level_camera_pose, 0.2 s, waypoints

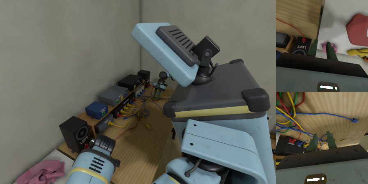R 159 615 1020, -35 86 -37, 74 1 -67, 29. L -221 566 351, -44 87 23, -47 0 -88, 28. Base. Camera 706, -1 48 88, 100 1 0
R540654505465586463574501433029 L445641338456587523453500412028 B500500500

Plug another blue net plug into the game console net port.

R545654495479586453592501460029
